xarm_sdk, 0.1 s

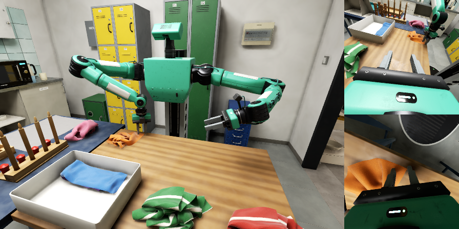R 351 -104 18, 3 -3 -100, -55 83 -4, 34. L 530 312 206, 13 -93 -34, -99 -14 -1, 52. Base. Camera 1189 341 516, -89 -26 -38, -28 96 0
right.set_servo_cartesian([351.1, -103.7, 18.3, -177.5, 0.1, -146.6])
right.set_gripper_position(263)
left.set_servo_cartesian([530.4, 312.2, 205.6, -178.0, -70.1, -83.9])
left.set_gripper_position(401)
base.move(0.0, 0.0, 0.0)

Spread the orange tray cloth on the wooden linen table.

right.set_servo_cartesian([350.4, -105.0, 11.1, -177.5, 0.1, -146.6])
left.set_servo_cartesian([530.4, 312.0, 205.5, -178.1, -70.1, -83.8])
base.move(0.1, 0.0, 0.0)
